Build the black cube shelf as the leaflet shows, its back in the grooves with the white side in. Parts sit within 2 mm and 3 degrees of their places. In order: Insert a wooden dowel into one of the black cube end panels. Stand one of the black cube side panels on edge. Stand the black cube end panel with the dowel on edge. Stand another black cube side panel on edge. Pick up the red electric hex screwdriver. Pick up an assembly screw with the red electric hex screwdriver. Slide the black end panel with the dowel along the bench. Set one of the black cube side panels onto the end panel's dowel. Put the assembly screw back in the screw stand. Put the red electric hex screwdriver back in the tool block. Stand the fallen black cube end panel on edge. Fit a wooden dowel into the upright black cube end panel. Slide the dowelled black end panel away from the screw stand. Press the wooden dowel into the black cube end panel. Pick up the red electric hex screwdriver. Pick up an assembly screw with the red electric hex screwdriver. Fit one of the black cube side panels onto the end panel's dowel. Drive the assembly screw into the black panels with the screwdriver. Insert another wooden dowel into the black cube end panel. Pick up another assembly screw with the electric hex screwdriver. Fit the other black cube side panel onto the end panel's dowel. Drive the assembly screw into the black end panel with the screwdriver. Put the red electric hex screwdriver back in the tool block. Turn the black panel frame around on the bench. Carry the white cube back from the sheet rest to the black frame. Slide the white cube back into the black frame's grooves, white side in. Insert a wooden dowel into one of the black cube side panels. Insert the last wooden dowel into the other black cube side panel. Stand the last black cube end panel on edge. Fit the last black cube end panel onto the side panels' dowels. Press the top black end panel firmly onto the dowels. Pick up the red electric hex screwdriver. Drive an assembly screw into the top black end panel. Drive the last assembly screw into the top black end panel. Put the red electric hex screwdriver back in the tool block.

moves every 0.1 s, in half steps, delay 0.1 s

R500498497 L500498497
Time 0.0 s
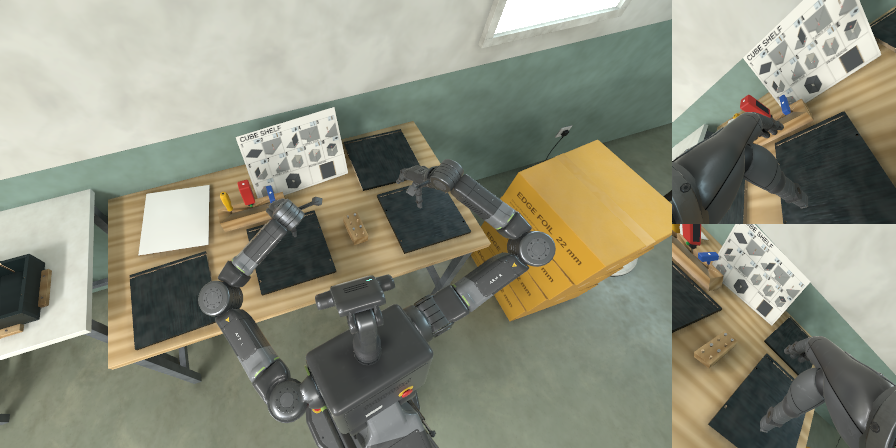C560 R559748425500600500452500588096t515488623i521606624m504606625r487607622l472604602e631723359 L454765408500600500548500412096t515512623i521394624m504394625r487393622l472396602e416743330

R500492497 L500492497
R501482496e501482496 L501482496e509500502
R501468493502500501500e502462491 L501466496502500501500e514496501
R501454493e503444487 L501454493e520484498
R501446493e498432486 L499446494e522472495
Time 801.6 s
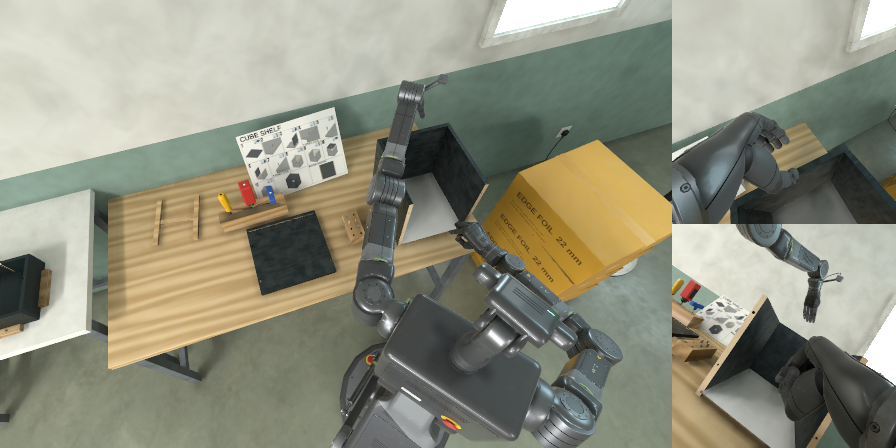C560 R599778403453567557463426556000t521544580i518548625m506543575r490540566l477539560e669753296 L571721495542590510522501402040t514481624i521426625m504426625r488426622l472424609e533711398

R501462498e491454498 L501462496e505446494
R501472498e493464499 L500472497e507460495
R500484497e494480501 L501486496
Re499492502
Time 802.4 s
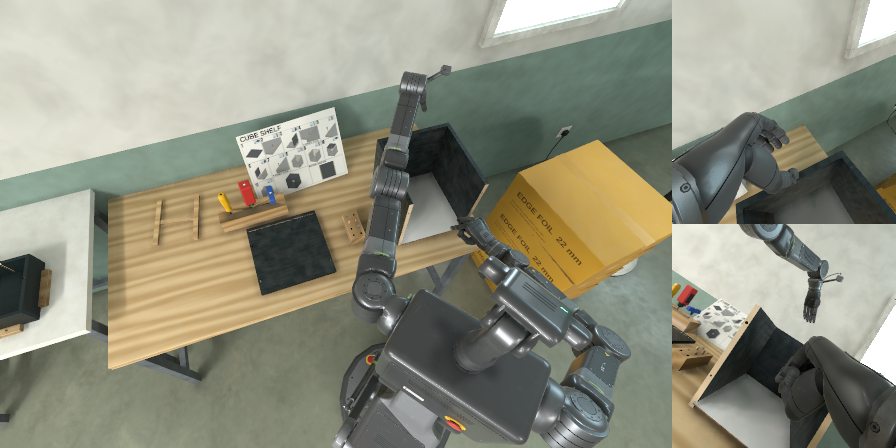C560 R599770403453567557463426556000t521544580i518548625m506543575r490540566l477539560e668743295 L571713495542590510522501402040t514481624i521426625m504426625r488426622l472424609e534701396

hold
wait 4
R520482504498500490500 L518498481500508503500
R542466511497498482500 L537500463499516504500
R571444524495498471500 L561502444501528506500
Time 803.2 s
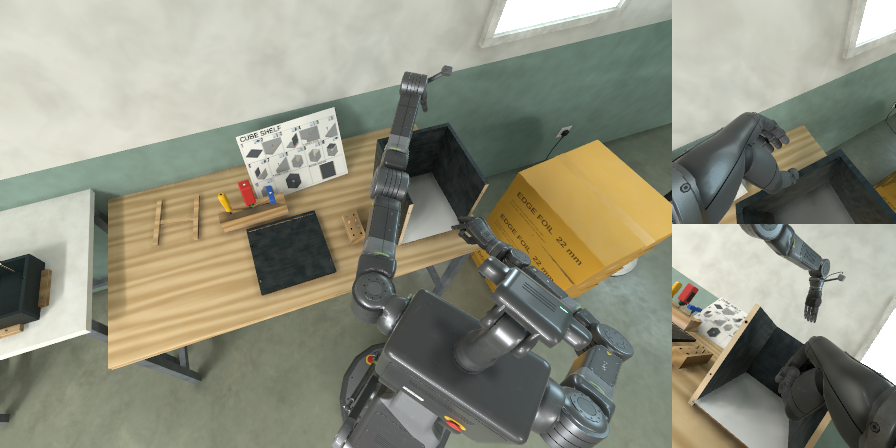C560 R601769404455569557461428557000t521544580i518548625m506543575r490540566l477539560e668742296 L573713494541591509519501402040t514481624i521426625m504426625r488426622l472424609e534701396

R584438527492496465500 L574502434502534507500
R593426531491496460500 L582504424502538507500
R597424529491496457500 L583504423501538508500
R594424530491496457500 L583502423501538508500
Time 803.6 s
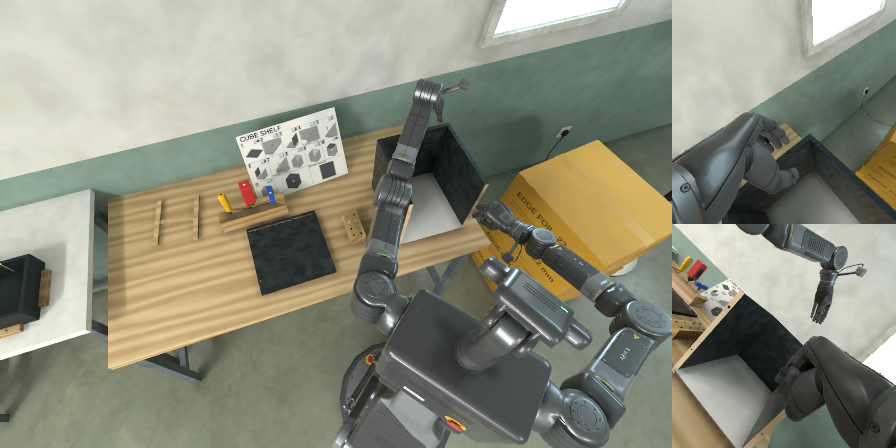C560 R618758409471580552444441559000t521544580i518548625m506543575r490540566l477539560e676715302 L587715481538593501497502400040t514481624i521426625m504426625r488426622l472424609e537710395

R594424530493496458500 L583502426499538507500
R594426530491496460500e463390524 L584504424499538507500
R594428530491496460500e456412526 L583504426501538506500
R593428531491496457500e453436529 L583504426502538507500
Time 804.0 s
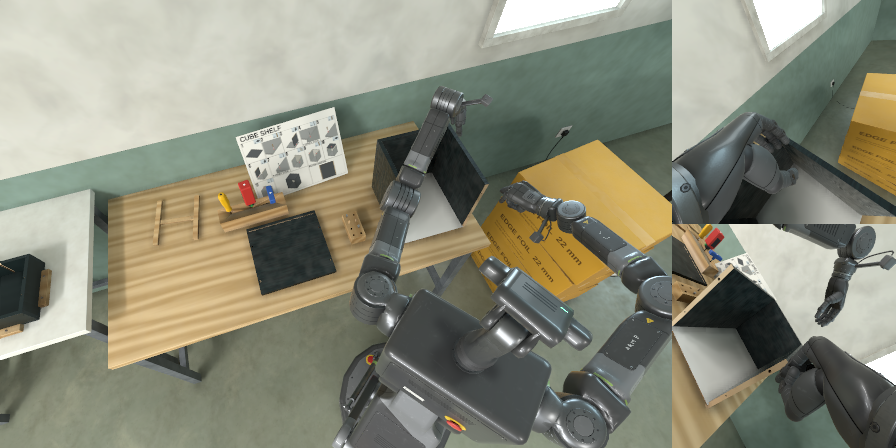C560 R637745415493588547429462560000t521544580i518548625m506543575r490540566l477539560e672688307 L603716467532594492472502404040t514481624i521426625m504426625r488426622l472424609e543714393

R591426530493496458500e459462529 L583502426502538507500
R591428530493496458500e461488533 L583504423501538508500
R590434529491498460500e456506542 L580504426501538508500
R576444523492498465500 L567502439501532506500
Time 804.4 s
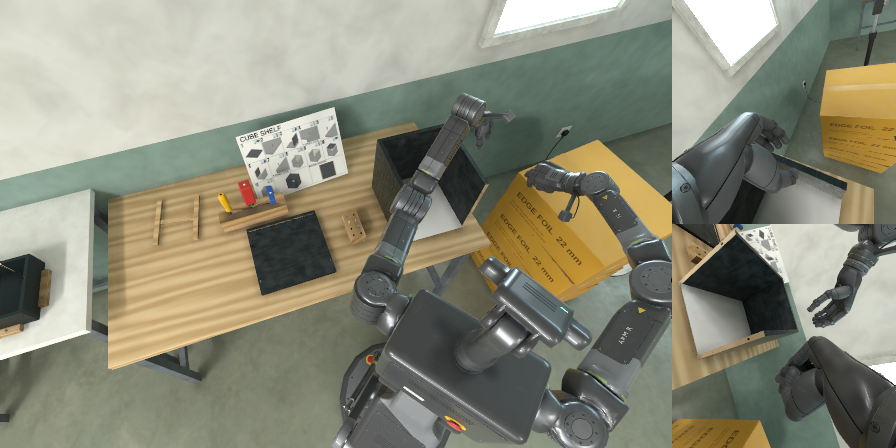C560 R656731422516589543420486559000t521544580i518548625m506543575r490540566l477539560e664679312 L618718453524596486449501414040t514481624i521426625m504426625r488426622l472424609e551716390

R556460517494498475500 L550500453500522503500
R529476508498498486500 L526500474499512502500
L508498486
hold
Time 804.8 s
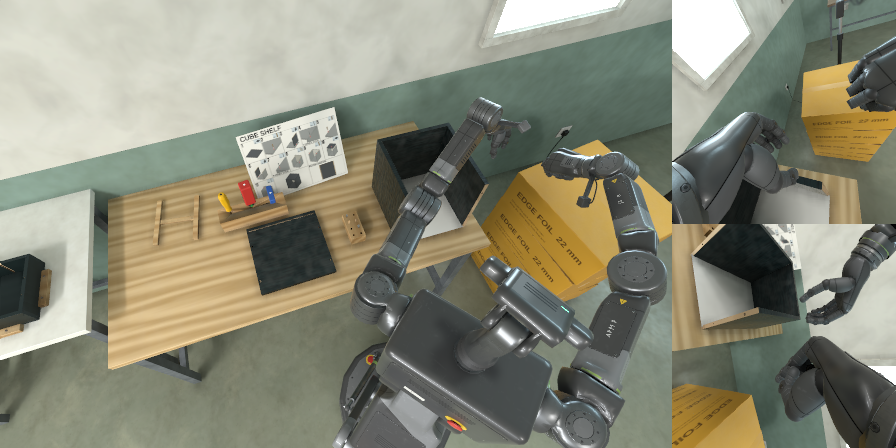C560 R666725425528587540418500558000t521544580i518548625m506543575r490540566l477539560e656681319 L627718446520597483437499422040t514481624i521426625m504426625r488426622l472424609e556714388

hold
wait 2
L498498499
L498500499
hold
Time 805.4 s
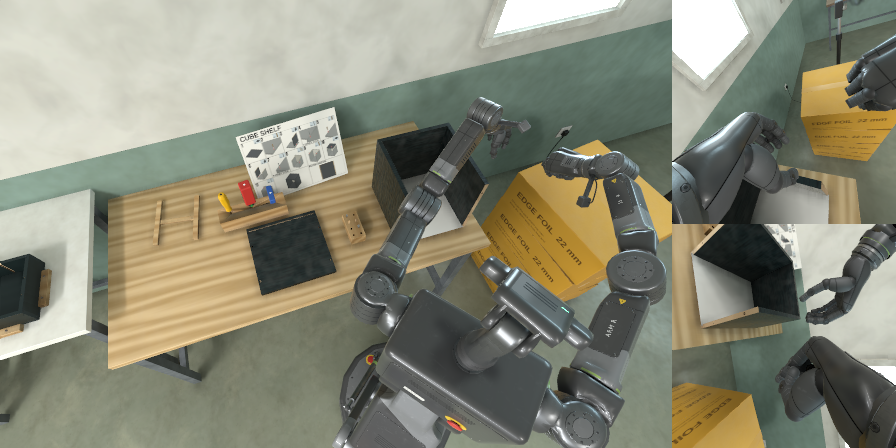C560 R666724425529587540418500558000t521544580i518548625m506543575r490540566l477539560e656681319 L627718445520597483437499422040t514481624i521426625m504426625r488426622l472424609e556714388

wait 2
Li500499500
Lt500503501i499495501m500504498r500501499
Lt500513502i497485502m500517488r500513494l501506499
Lt501523501i496476500m501529468r501530476l505524491
